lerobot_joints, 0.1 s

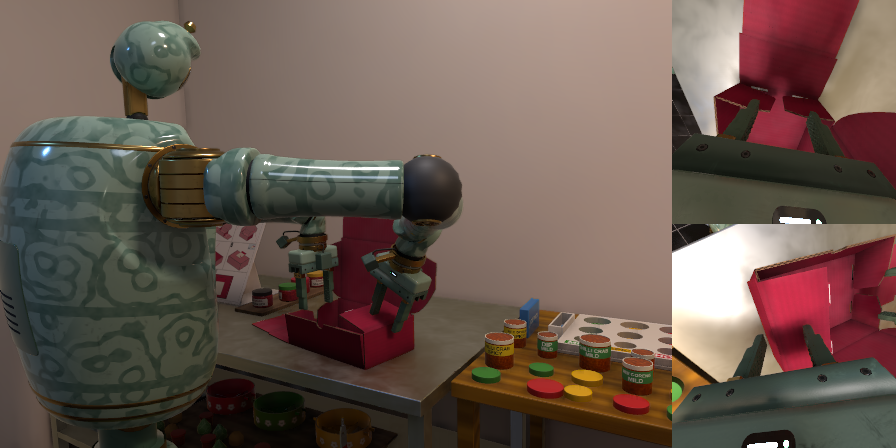R joints 95 49 -106 101 123 -68 58, 465 -174 946, -5 40 -92, -9 91 40, 52. L joints 79 20 -84 97 110 -110 28, 448 43 942, 1 -2 -100, 99 11 1, 67. Torso joints 354. Base. Camera -266 -974 1273, 60 79 -12, 79 -61 -4
{"right_j1.pos": 94.6, "right_j2.pos": 48.9, "right_j3.pos": -105.6, "right_j4.pos": 100.9, "right_j5.pos": 123.3, "right_j6.pos": -67.8, "right_j7.pos": 57.6, "right_grip.pos": 47, "left_j1.pos": 79.3, "left_j2.pos": 19.9, "left_j3.pos": -84.1, "left_j4.pos": 96.9, "left_j5.pos": 109.8, "left_j6.pos": -110.4, "left_j7.pos": 27.9, "left_grip.pos": 61, "t1.pos": 354.3, "forward.pos": 0.0, "left.pos": 0.0, "turn_left.pos": 0.0}

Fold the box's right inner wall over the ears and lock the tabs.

{"right_j1.pos": 97.7, "right_j2.pos": 44.3, "right_j3.pos": -110.6, "right_j4.pos": 104.5, "right_j5.pos": 110.8, "right_j6.pos": -68.0, "right_j7.pos": 71.1, "right_grip.pos": 38, "left_j1.pos": 78.4, "left_j2.pos": 19.8, "left_j3.pos": -84.6, "left_j4.pos": 96.6, "left_j5.pos": 108.8, "left_j6.pos": -110.1, "left_j7.pos": 27.6, "left_grip.pos": 62, "t1.pos": 353.5, "forward.pos": 0.0, "left.pos": 0.0, "turn_left.pos": 0.0}
